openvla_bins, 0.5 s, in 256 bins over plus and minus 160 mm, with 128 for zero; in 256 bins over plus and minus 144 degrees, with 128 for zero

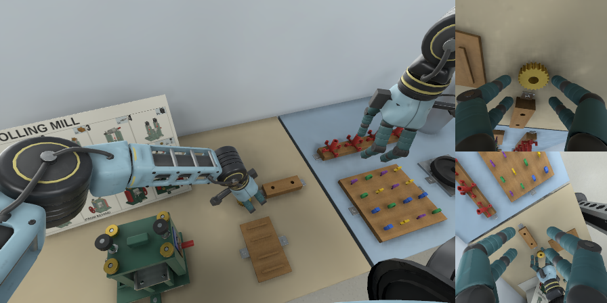R 304 -17 466, 0 62 78, -24 76 -60, 43, tips 18 -30 131, 19 30 131, -19 30 131, -19 -30 131. L 65 130 674, 29 45 85, -52 -67 53, 56, tips 19 36 131, 19 -36 131, -19 -36 131, -19 36 131. Base. Camera 1485, 0 -62 -78

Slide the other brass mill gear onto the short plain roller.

128 128 128 128 128 128 100 128 128 128 128 128 128 128 128 128 128 128 128 128 128 128 128 128 128 72 128 124 128 128 141 128 128 145 128 128 110 127 128 128 128
